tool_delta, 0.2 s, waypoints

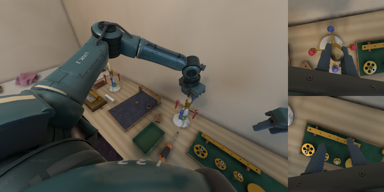R 456 337 190, 6 97 25, 98 0 -22, 44. L 253 350 386, 38 90 20, 46 1 -89, 19. Base. Head 32 42. Camera 577, 0 67 74, 100 0 0

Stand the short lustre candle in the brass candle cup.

R501500501500500500500 L498500505500499500481 B500500500
